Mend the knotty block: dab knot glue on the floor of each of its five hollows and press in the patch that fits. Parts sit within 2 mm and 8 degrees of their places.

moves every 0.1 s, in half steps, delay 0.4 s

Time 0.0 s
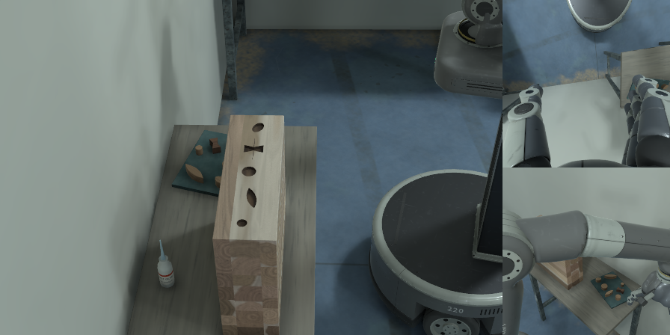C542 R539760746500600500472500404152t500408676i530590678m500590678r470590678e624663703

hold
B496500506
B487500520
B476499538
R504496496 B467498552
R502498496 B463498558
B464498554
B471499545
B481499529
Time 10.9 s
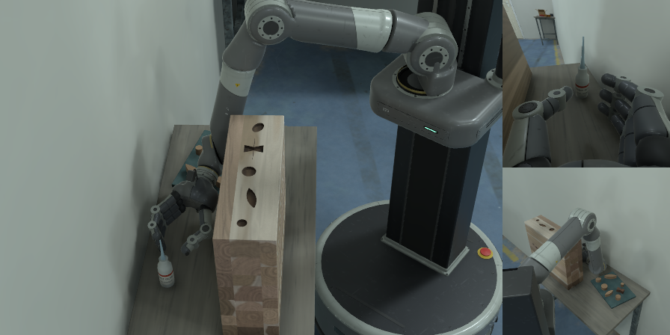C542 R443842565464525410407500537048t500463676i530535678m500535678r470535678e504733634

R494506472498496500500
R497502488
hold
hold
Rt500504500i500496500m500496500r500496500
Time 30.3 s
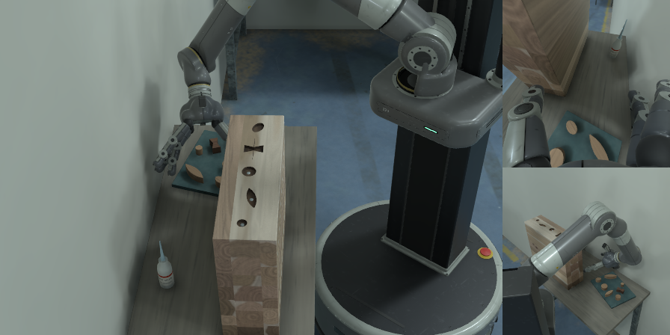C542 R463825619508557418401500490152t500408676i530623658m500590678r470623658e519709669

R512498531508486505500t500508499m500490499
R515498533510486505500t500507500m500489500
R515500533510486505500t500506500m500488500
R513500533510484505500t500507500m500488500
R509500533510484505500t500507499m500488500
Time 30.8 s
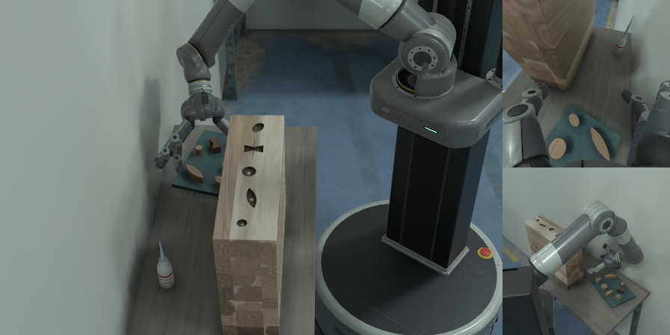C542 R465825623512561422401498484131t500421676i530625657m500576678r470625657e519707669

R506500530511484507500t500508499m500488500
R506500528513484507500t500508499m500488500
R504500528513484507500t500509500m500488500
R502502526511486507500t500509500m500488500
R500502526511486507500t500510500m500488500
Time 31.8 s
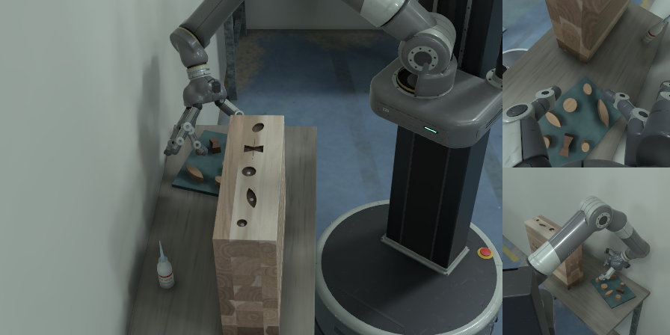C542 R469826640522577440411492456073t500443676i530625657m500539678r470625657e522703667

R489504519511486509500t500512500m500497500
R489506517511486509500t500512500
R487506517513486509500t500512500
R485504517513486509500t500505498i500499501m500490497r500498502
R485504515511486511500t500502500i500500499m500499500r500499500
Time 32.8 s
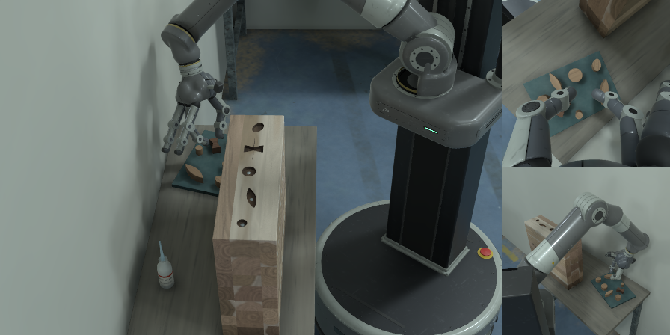C542 R463829652520592465428489431027t500470675i530623658m500521677r470623658e522700661

R487506515511488511500m500505502
R485506517511488511500
R487506517511486509500
R487506515513486509500
R487506515513486511500
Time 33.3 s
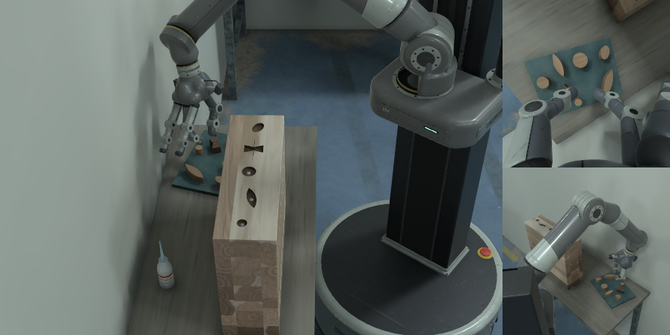C542 R460831656515596475438490422027t500473676i530625656m500523678r470624657e522700659

R487506515511486511500
R489508515509488511500
R489514511509488511500
R494520506509486511500
R498524504507488509500
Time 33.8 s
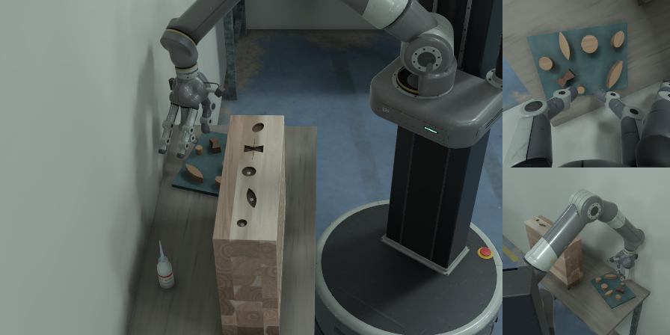C542 R456833661508599487450493414028t500473676i530625657m500524678r470624657e522698656

R500520502505492508500
R500514500502494506500
R500506498
hold
hold
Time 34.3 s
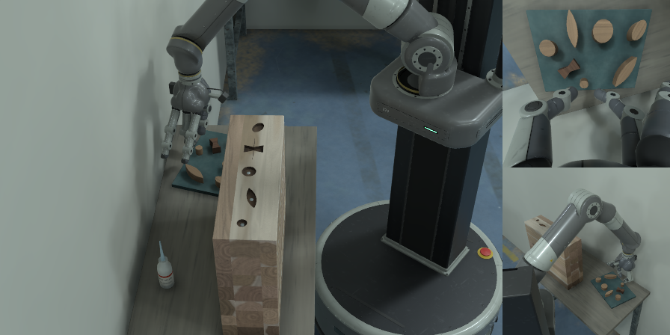C542 R454838663499600495461495408028t500473676i530625657m500524678r470624657e522698655

R502516500
R502532502500498500500
R500538502
R500530500
R500522500
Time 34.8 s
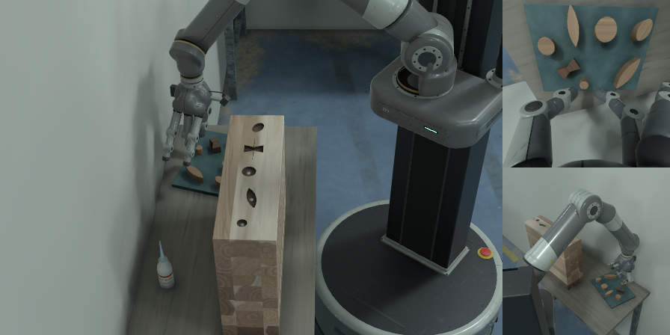C542 R454841663498600495462495408028t500473676i530625657m500524678r470624657e522699655

R500514500
R500508500
hold
hold
R500500500
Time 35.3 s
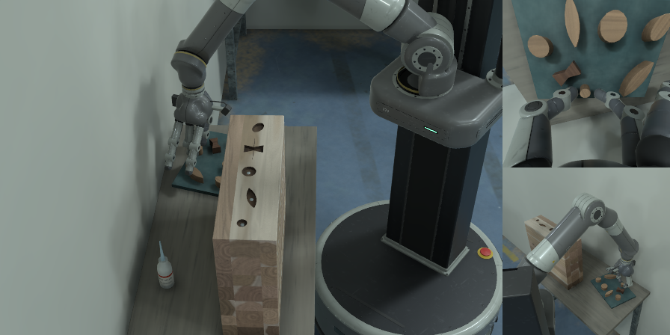C542 R454848663498600495463495407028t500473676i530625657m500524678r470624657e518704656

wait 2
Rt500505500m500494500
hold
Rt500505500
Rt500502499m500496498
Rt500507498i500497502m500489496r500496504
Rt500501499i500499500m500497499r500501500
Rt500505499i500499501m500494499r500497502
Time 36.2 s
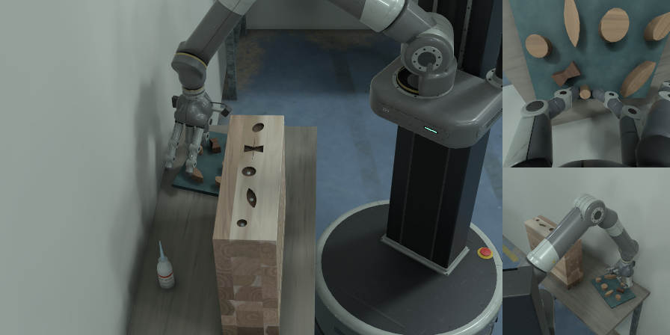C542 R454849663498600495463495407021t500476676i530625657m500521678r470624657e518704656

Rt500508497i500493505m500488496r500495504
Rt500510497m500485495r500492507
Rt500509497i500492506m500487495r500494505
Rt500507498i500492505m500490496r500495504
Rt500506498i500492505m500492497r500495504
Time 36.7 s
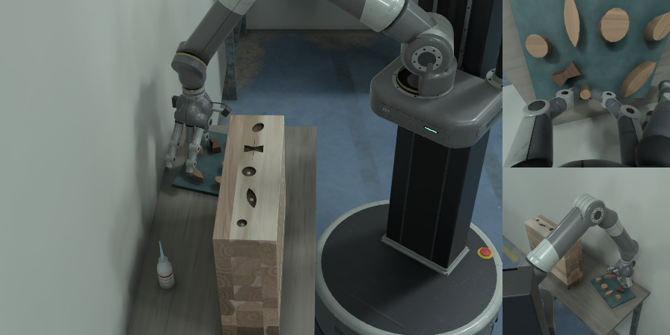C542 R454849663498600495463495407016t500478675i530623658m500517678r470623659e518704656

Rt500505499i500492505m500493498r500496503
R500486500t500509497i500494504m500487495r500499500
R502462498500502500500t500515494i500495503m500478490
R508432493500510500500t500516494i500494504m500476489r500501499
R515404489500522500500i500493504r500494503
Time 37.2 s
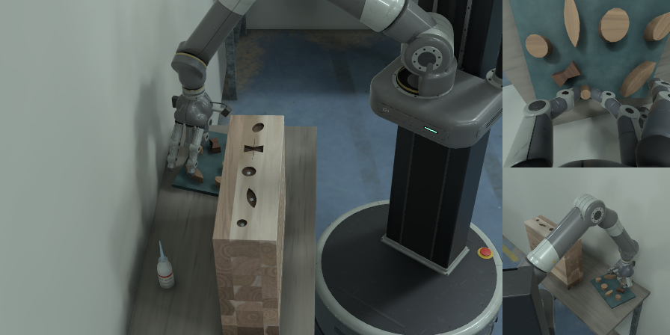C542 R454849663498600495463495407014t500479675i530609668m500516678r470610669e518704656

R523386482500532500500i500493504m500477490r500492505
R528376478500540498500i500494503
R530374476500544498500t500514495i500496502m500478490r500494503
R530374478500544498500
R530374476500544498500
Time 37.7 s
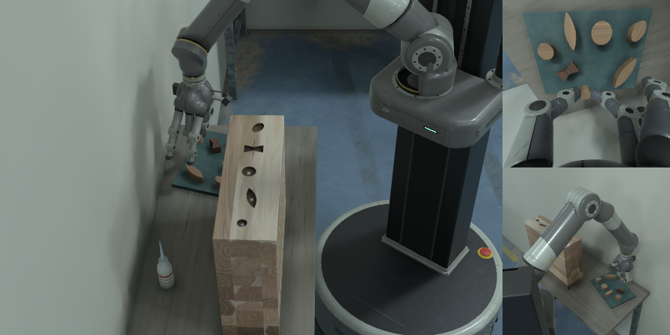C542 R455835662497600495456495411013t500480675i530601673m500516677r470608670e525694653

R528376474500542498500r500497501
R529378464500544498500t500513495i500499500m500479491r500496501
R532384449500544496500
R531396429500542496500
R529412411500542498500
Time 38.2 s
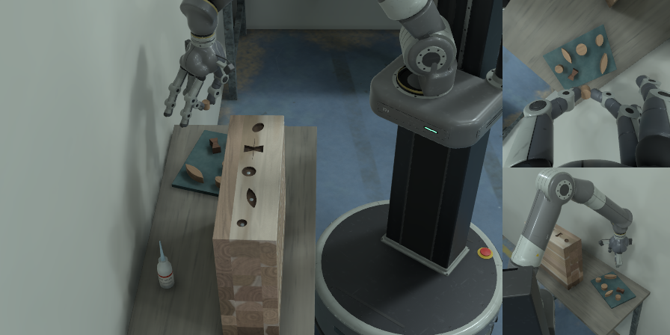C542 R463800656495600497424494435013t500480675i530596676m500516677r470599675e547675644

R528432395500538498500
R527454382500532498500
R522474374500526498500
R520486370500522498500
R520494370500522498500
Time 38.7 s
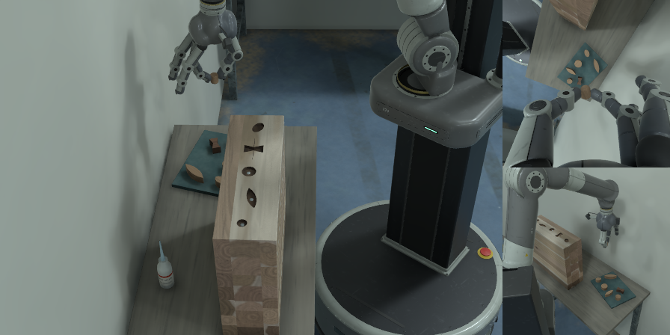C542 R472769637494600499404494474013t500480675i530594676m500516678r470594676e570664637

R518496370498520500500
R518498370498520500500
R520496370498520500500
R520496370498520500500
R520498370500520500500
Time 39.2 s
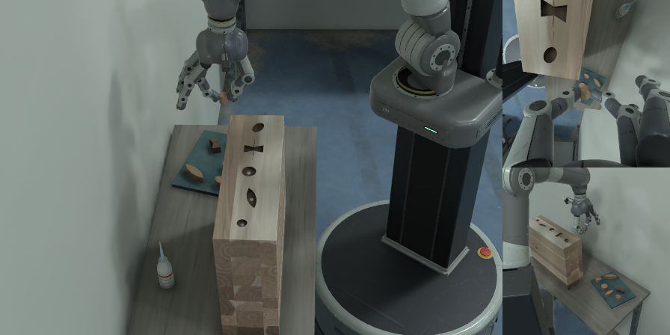C542 R478763605495600501400495496013t500480675i530594676m500516678r470594676e572664631

R518498370500520500500
R518498370498520500500
R516500376498518500500
R513506385498518500500
R508514393498518500500
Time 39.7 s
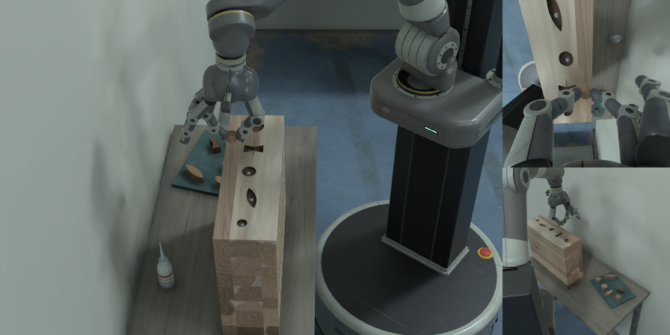C542 R484762566495600502402495518013t500480675i530594676m500516678r470594676e566669616

R506520403498518502500
R503522417498516502500
R503520432498514500500
R498516454498510500500
R500510480
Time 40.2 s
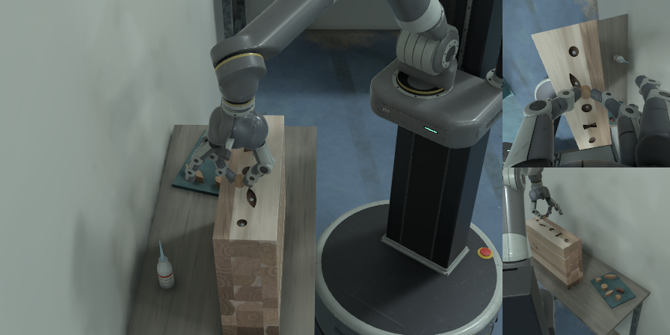C542 R488764534496600503407495536013t500480675i530594676m500516678r470594676e560679598

R500504496
R500500502
hold
hold
hold
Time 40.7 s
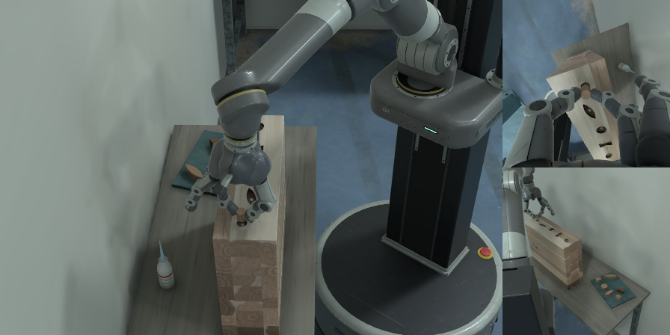C542 R488768521495600503410495544013t500480675i530594676m500516678r470594676e557685591

hold
R498506502500502500500
R498512504
R500514502
R500512500
R500510500
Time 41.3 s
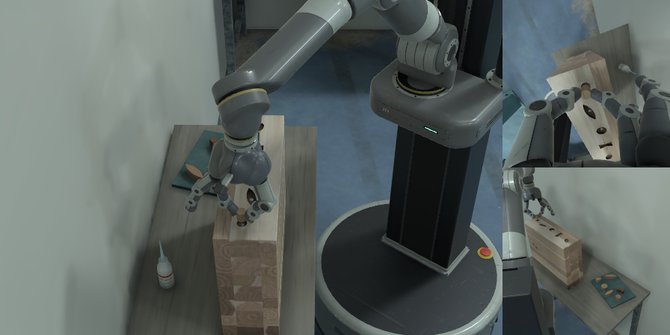C542 R488769521495600502411495545013t500480675i530594676m500516678r470594676e557685591

R500508500
hold
hold
R500500500
hold
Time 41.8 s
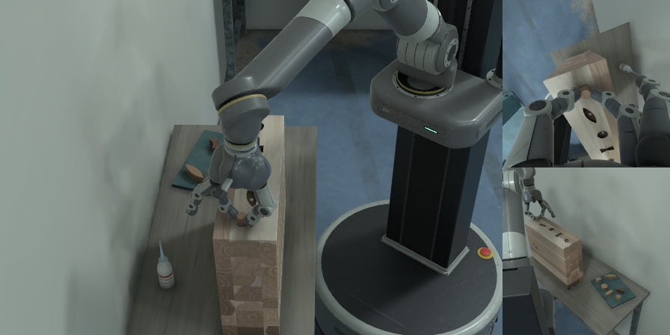C542 R488772521495600503411495545013t500480675i530594676m500516678r470594676e557685591

hold
Rt500506498m500489496
Rt500499500m500499500
Rt500498500m500501500
Rt500498500m500503500
Rt500497500m500503500
Rt500495500i500509496m500506500r500509496
Rt500495500i500519490r500516492
Rt500495500i500520489r500521488
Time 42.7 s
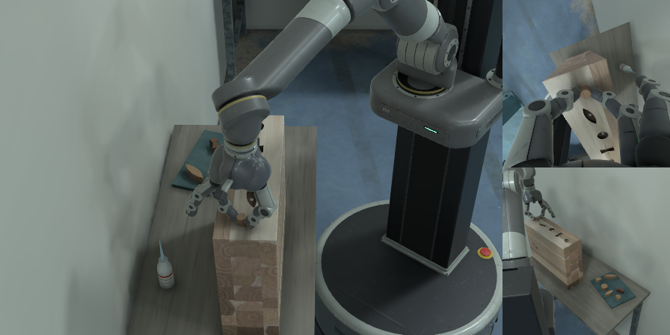C542 R488772521495600502411495545017t500477676i530594676m500518678r470594676e557685591

Ri500517488r500518488
Rt500497500i500512491r500514490
R500492500i500505496r500509493
R500478500i500505496
R498470502t500502500i500505496r500502498
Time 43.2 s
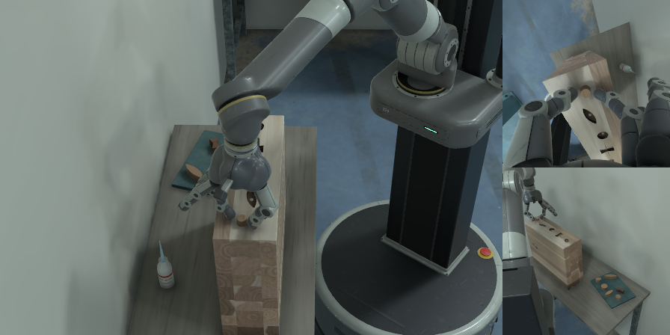C542 R488772521495600502411495545029t500472675i530617664m500524678r470615665e557685591

R496472504t500503500
R487482507i500503497
R475492512r500503497
R471502512i500503497
R477510510i500504496
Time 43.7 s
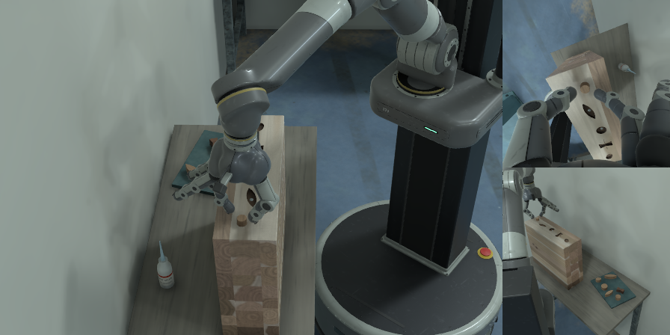C542 R488767522495600502411495545029t500472676i530622659m500524678r470623659e558684592

R487516507i500504496
R494518504
R498514502i500504496
R500508500i500503497
hold
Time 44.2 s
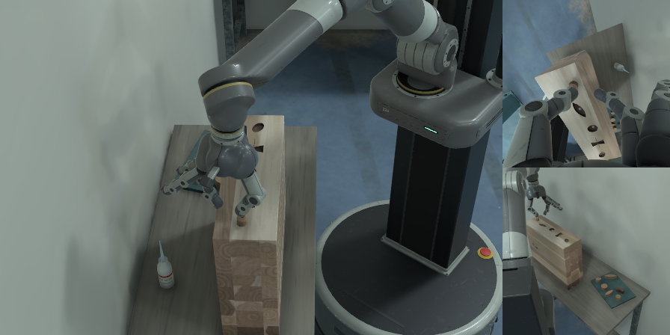C542 R482767524495600502411495545027t500473675i530622659m500524678r470622659e555686592

R500508500
Rt500499501
hold
Ri500503497
R500496504t500499502
R501476512502496502500
R503466540500488502500t500499501i500503497
R508472582500476500500
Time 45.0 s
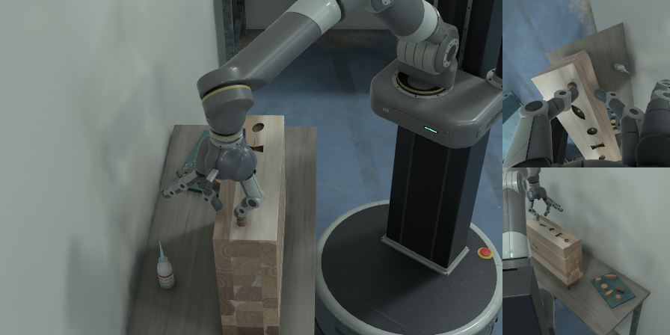C542 R482769524496600502411495545026t500474675i530621660m500524678r470622659e554686592

R511484613500468500500t500500499
R510494628500468500500i500503497
R510502630500472500500
R506508630502474498500i500503497
R504510628502476498500i500507494
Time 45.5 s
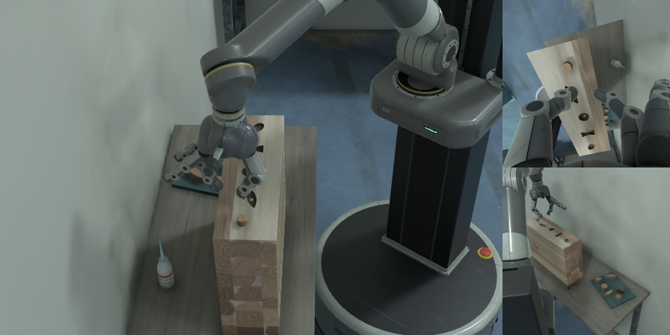C542 R483763540495600501405494529028t500473677i530619662m500524678r470622659e560676604

R504510628502478500500
R504510628502478500500i500508493
R504510628502478498500i500503497
R504512628502478498500
R504512628502476500500
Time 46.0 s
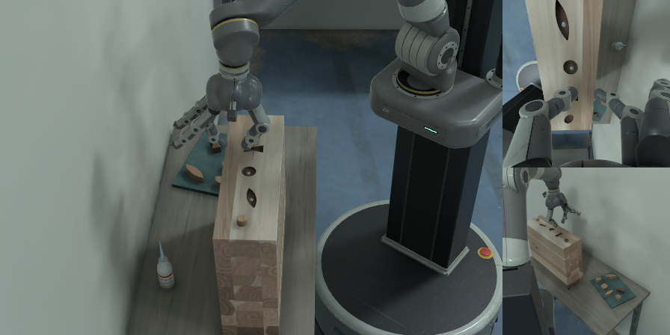C542 R485765576494600500400494505028t500473676i530622660m500524678r470622659e570666623

R504518628502474500500
R504530624502472500500
R499546618502466500500
R497562611502460500500
R494578599502456500500
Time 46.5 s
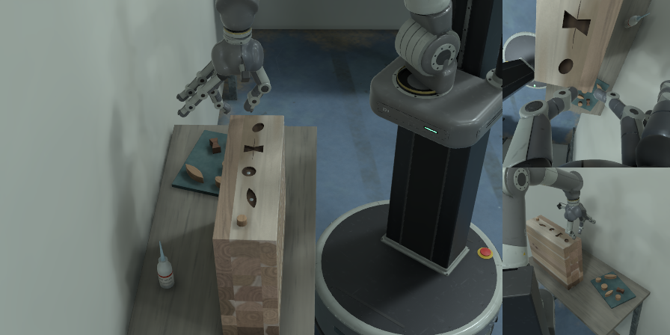C542 R486768608494600499402494484028t500473676i530625657m500524678r470622659e577663633

R493592587500454500500
R492604573500452500500
R488612557502450500500
R488618547502448502500
R487620543500448502500e412544535
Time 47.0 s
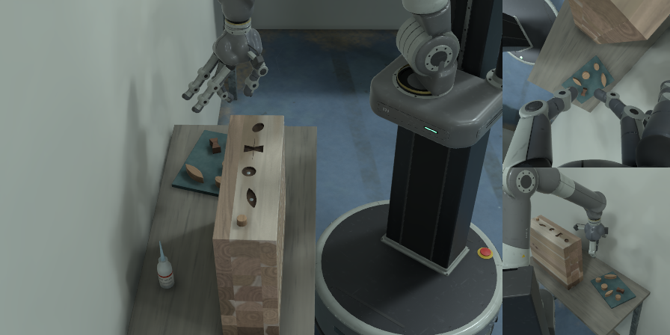C542 R485785638496600497414495449028t500473676i530625657m500524678r470622659e574663638

R489618541500450502500
R489616537500452502500
R490602525500458502500
R493580515500466504500
R496552504500480504500
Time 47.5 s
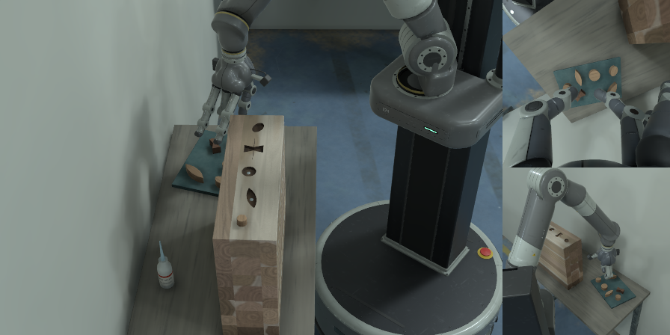C542 R482820655499600495452495413028t500473676i530625657m500524678r470622659e546676645

R498524500500492502500
R500506498
hold
hold
hold
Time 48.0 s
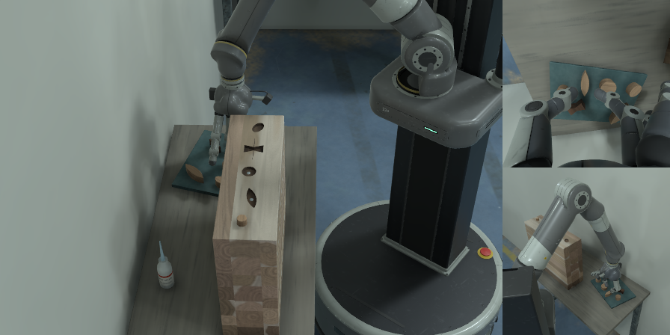C542 R481839659499600495476495403028t500473676i530625657m500524678r470622659e533686652

R500516500t500501500m500499500r500502498
R502530500t500504499i500498502m500494498r500501499
R502534500t500501500i500500501m500499500r500502498
R500530500t500504499i500498502m500495499r500502498
R500522500t500500501i500500499m500502501r500505496
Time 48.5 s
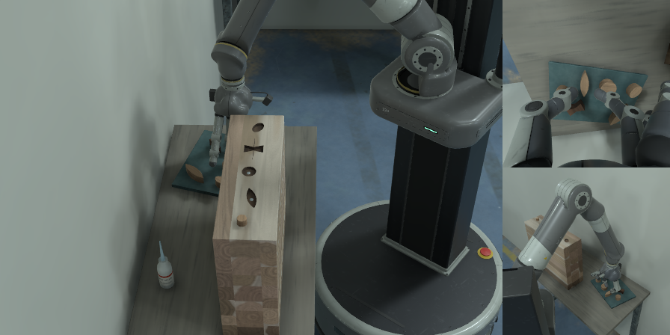C542 R481841658499600495476495403028t500473676i530625657m500524678r470622659e532687653

R500514500
R502508500i500504497r500503497
Ri500503497
Ri500504496
Rt500500499
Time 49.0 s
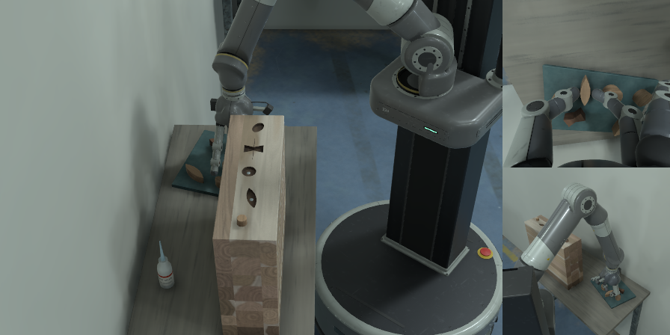C542 R481848659499600495476495403022t500476676i530621660m500521678r470623659e528691654

hold
hold
Rt500501500m500499500
Rt500507498i500497503m500489496r500497502
Rt500503500i500500501m500497500r500501500
Rt500503499m500496499r500501500
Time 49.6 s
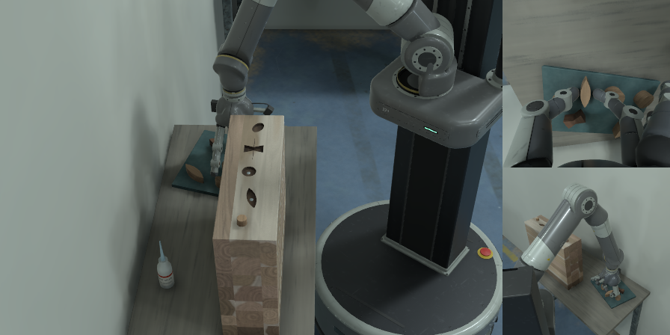C542 R481848659499600495476495403024t500475676i530625657m500523678r470624657e528692654

Rt500511496i500497503m500484494r500496503
Rt500519492i500493506m500472486r500493506
Ri500490508r500490508
Ri500491507m500475488r500494505
Rt500516494i500492506m500477490r500496503
Ri500492505r500498501
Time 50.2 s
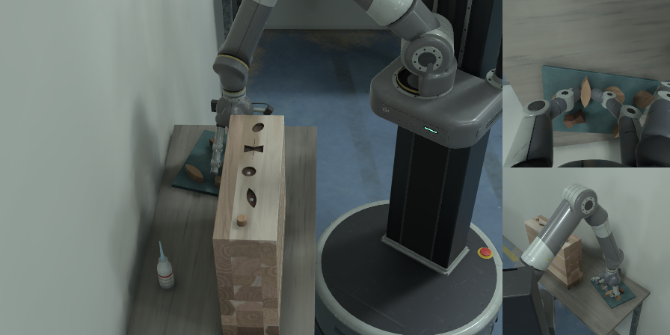C542 R481848659499600495476495403013t500479675i530622659m500516676r470620661e528692654

Rt500515495i500493505m500478491r500498501
R500486500t500521491i500494504m500469484r500498501
R500462498500502500500t500522490i500495503m500466482r500495503
R501432492500508500500t500522490i500499500r500495503
R507404481500516500500i500499500m500467483r500495503
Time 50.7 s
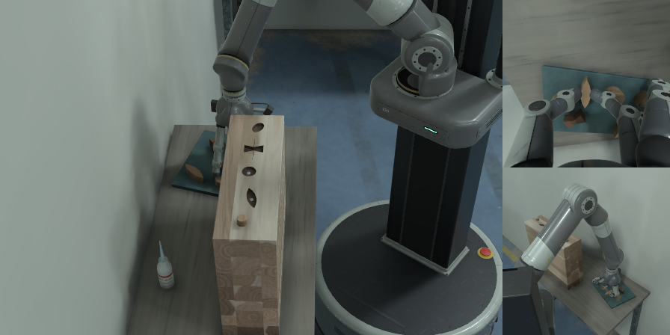C542 R481848659499600495476495403012t500480674i530610668m500516676r470610669e528692654

R510386473500522500500i500498501r500496502
R509378465500526498500i500495502m500468484
R509376465500530498500
R509374463500530498500t500521491i500496502r500497501
R511374463500530498500i500495502m500469484
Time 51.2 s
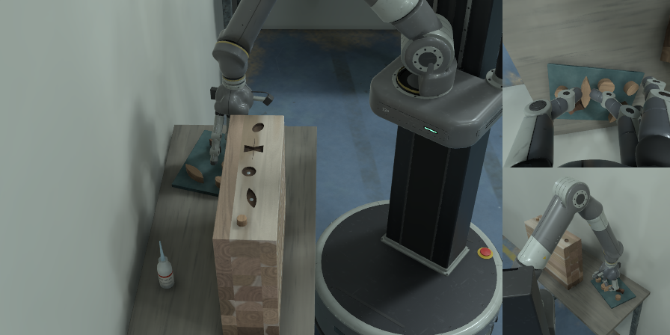C542 R481834657498600495470495405011t500481675i530604672m500516676r470604672e537683650

R511374461500532498500t500520491r500497501
R510380451500532496500r500496502
R509386439500532496500
R508398421500530498500
R507412405500530498500
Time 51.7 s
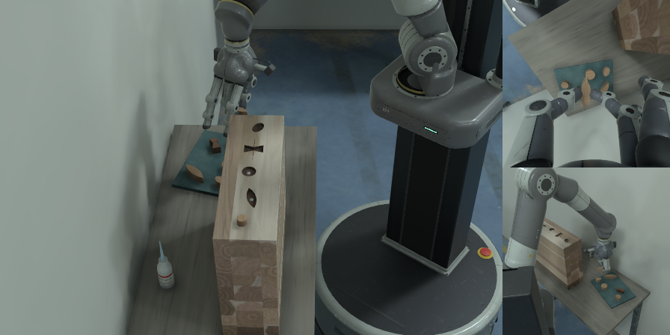C542 R485797646496600496443494418011t500481675i530597675m500516676r470598675e567665641

R505432389500528498500
R504452379500526498500
R506470373500524498500
R504484369498522498500
R504492367498520498500
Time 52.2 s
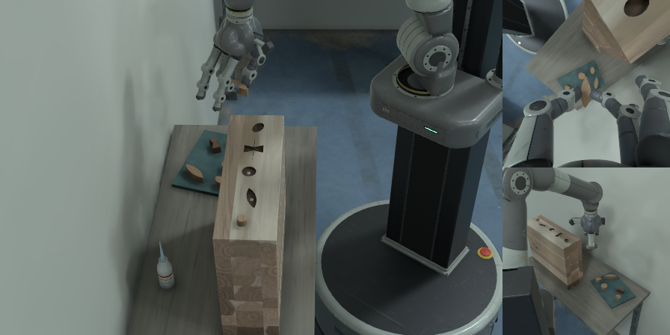C542 R487770629495600497423494436011t500481675i530595676m500516676r470595676e580662639

R502494367498518500500
R504496369498518500500
R506496371498520500500
R504500377500518500500
R507506385498516500500
